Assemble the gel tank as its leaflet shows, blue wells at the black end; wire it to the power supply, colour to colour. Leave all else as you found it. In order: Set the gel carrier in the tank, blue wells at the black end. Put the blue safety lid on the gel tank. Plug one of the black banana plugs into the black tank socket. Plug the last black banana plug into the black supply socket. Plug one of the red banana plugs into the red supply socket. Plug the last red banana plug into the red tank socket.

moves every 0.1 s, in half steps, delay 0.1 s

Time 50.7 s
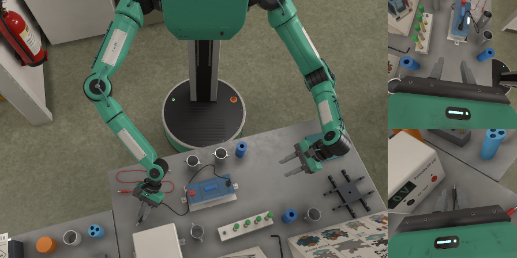C565 R441833314464564432412500547021e406758417 L577796351433572482474500597040e623790448

R494522501500512500500
R497522502
R499514503
hold
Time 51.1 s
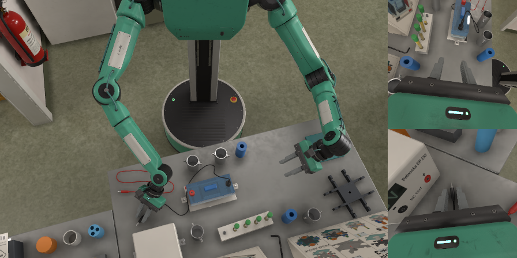C565 R440838313458565436417500555021e412762416 L577796351433572482474500597040e623790448

hold
hold
R499498503500502500479
hold
R499498503
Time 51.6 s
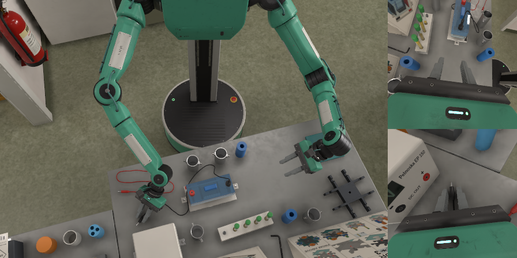C565 R441839313458564436417500556020e413762416 L577796351433572482474500597040e623790448

hold
R499484503500498500500
R501464502500496500500e491476496
R508458502500488500500
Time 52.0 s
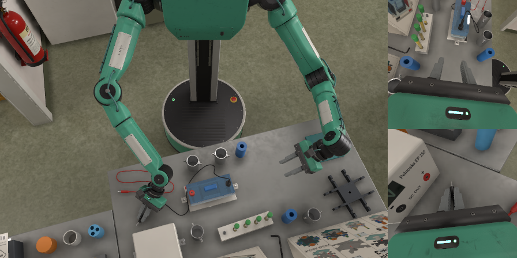C565 R441837313458565436416500555009e411760416 L577796351433572482474500597040e623790448

R519474505500476500500
R525490509500468500500
R529494507500464500500
R529496507500464500500
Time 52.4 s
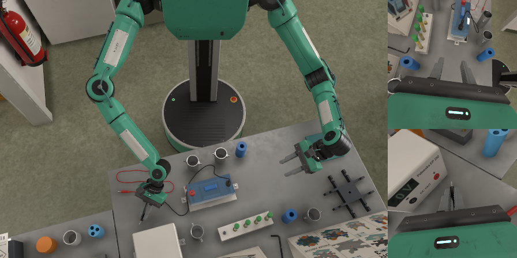C565 R445832314468564430409500541009e406757417 L577796351433572482474500597040e623790448

R531496506499464498500
R532496508499464498500
R530496509500464500500e486488503
R528496510500464500500e488488502
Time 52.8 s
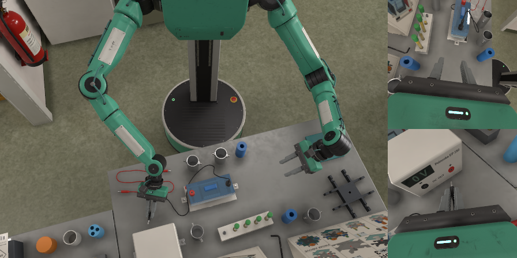C565 R452832315491564424401500512009e399754419 L577796351433572482474500597040e623790448

R531494510500464500500e491488500
R529496511500466500500
R528496510502468499500
R526498502502472499500
